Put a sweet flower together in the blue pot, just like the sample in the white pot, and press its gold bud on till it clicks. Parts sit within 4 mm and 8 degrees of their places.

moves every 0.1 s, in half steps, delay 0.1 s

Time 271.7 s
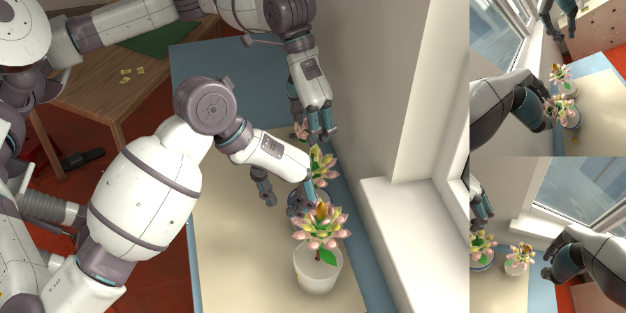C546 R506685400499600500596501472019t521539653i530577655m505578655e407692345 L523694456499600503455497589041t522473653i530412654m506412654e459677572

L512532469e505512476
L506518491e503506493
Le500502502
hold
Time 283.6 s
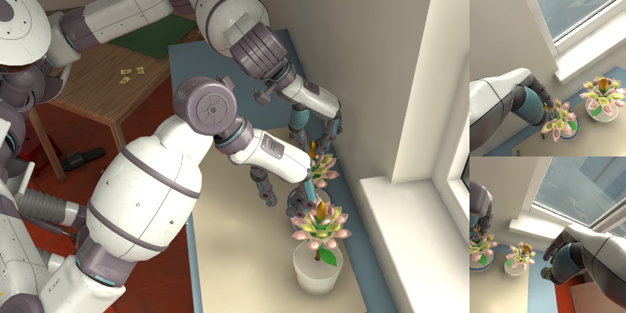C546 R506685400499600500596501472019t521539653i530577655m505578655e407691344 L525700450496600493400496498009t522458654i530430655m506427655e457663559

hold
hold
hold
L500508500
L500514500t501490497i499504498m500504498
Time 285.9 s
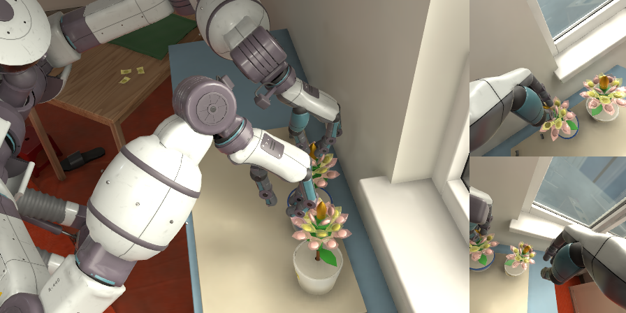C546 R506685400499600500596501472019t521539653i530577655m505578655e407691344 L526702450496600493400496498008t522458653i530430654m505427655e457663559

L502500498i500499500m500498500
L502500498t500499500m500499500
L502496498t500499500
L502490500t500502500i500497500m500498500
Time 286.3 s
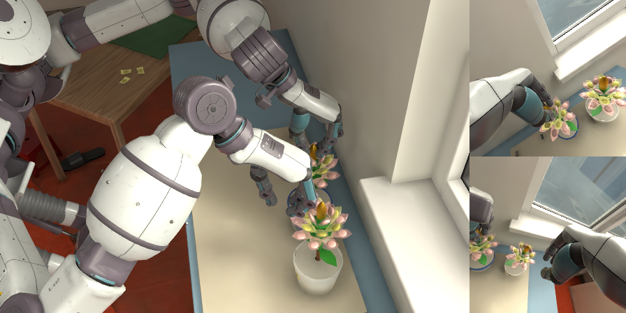C546 R506685400499600500596501472019t521539653i530577655m505578655e407691344 L526702449496600493400496498012t522459654i530429655m506425655e457663559

L500482500t500505500i500493500m500495500
L498468502t499504499m500496499
L495440505t499501499m500499499
L485418517e485456505
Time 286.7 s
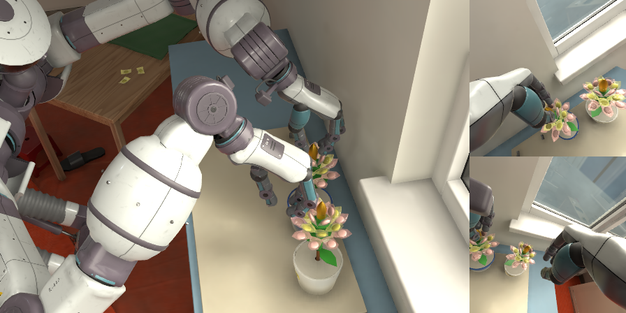C546 R506685400499600500596501472019t521539653i530577655m505578655e407691344 L526699449496600493400496498020t522463653i530423655m506421655e457662558

L465422538t500503500i500496500m500497500
L445444560t500507500i500493500m500493500
L435462572t500510500i500491500m500491500
L434468576e476480584
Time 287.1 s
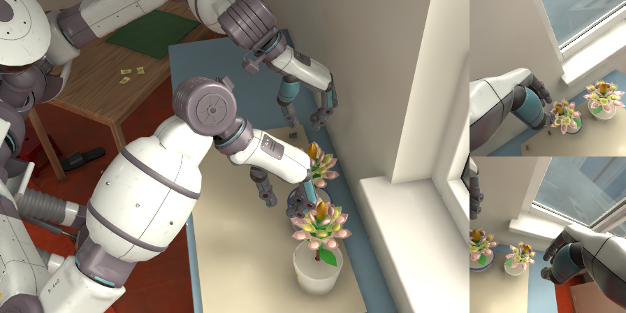C546 R506685399499600500596501472019t521539653i530577655m505578655e407691344 L519685456497600493400496498027t521465653i530419655m506418654e453655565

L433472575e472480585
L438476565
L461484540
hold
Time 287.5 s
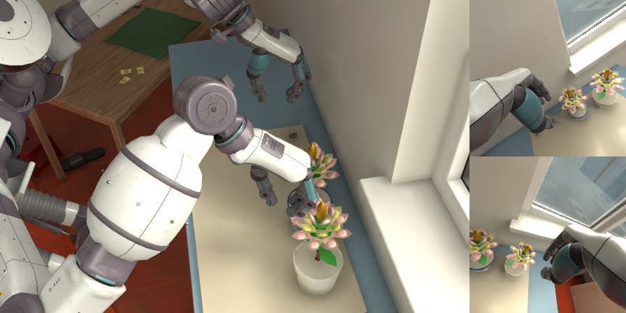C546 R506685400499600500596501472019t521539653i530577655m505578655e407691344 L506679470497600493400497498040t521472653i530412655m506412654e448651582

hold
hold
hold
hold
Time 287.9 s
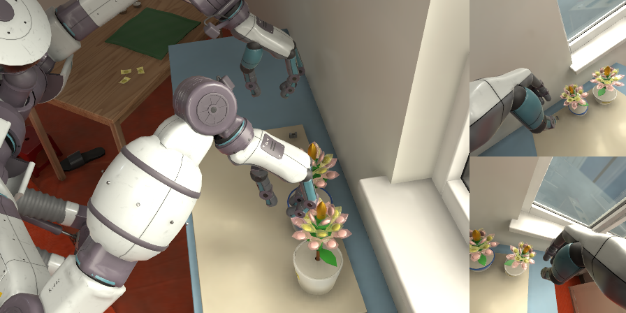C546 R507685400499600500596501472019t521539653i530577655m505578655e407691344 L505678472496600493400496498040t521473653i530412655m506412654e448651583

L498500502
L498500502
L498500502
hold
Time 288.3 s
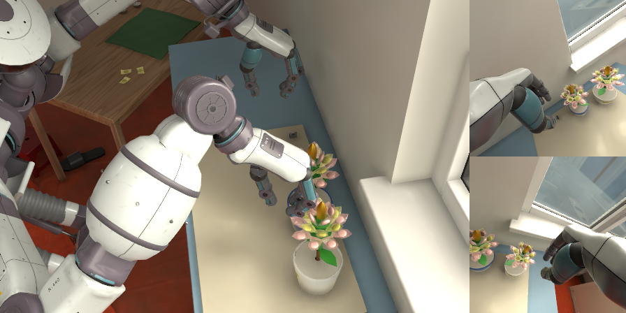C546 R506685400499600500596501472019t521539653i530577655m505578655e407691345 L504678472496600493400496498040t521473653i530412655m506412654e448651584

hold
hold
hold
hold
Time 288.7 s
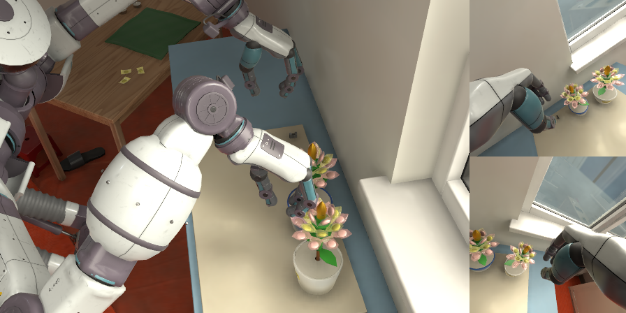C546 R506685400499600500596501472019t521539653i530577655m505578655e407691344 L504678473496600493400496498040t521473653i530412655m506412654e448651584

hold
hold
hold
hold
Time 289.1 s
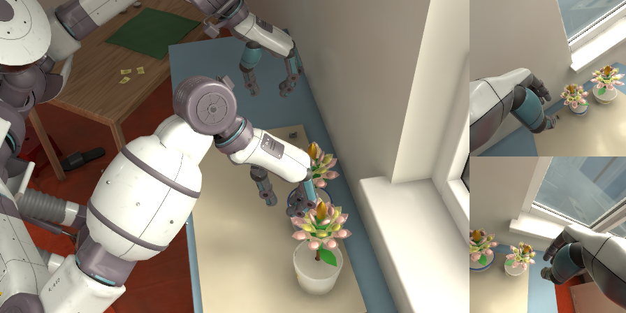C546 R506685400499600500596501472019t521539653i530577655m505578655e407691344 L504678473496600493400496498040t521473653i530412655m506412654e448651584

done
